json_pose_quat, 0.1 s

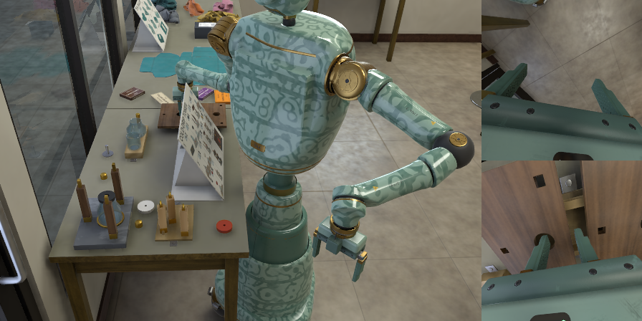R -92 -608 47, 0 0 -100, -70 71 0, 42. L 330 420 174, 0 0 -100, 0 100 0, 110. Base. Camera 1098 742 1051, -62 -53 -58, -66 75 3
{"right": {"position": [-0.092, -0.608, 0.047], "rotation": [0.001, -0.380, 0.925, 0.002], "gripper": 0.042}, "left": {"position": [0.330, 0.420, 0.174], "rotation": [0.000, 0.000, -1.000, 0.000], "gripper": 0.110}, "base": [0.000, 0.000, 0.000]}

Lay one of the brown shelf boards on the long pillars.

{"right": {"position": [-0.092, -0.608, 0.035], "rotation": [0.001, -0.379, 0.925, 0.001]}, "left": {"position": [0.330, 0.421, 0.174]}}
